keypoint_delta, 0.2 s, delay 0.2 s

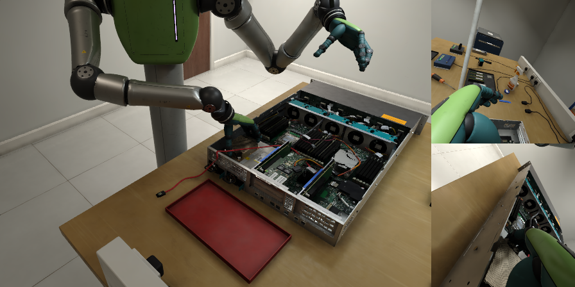R 91 584 796, 21 95 -22, 69 2 73, 96, tips 15 -10 123, 21 105 123, 4 103 126, -13 103 122, -28 101 104. L 333 275 777, -46 52 -72, -83 3 55, 96, tips 15 12 123, 21 -106 124, 4 -106 125, -13 -107 122, -28 -104 102. Camera 634, 1 59 81, 100 -1 0

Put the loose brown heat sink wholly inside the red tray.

R493488494524510527512486505t501542501i499479504m500484500r500490501l500500500 L500500500
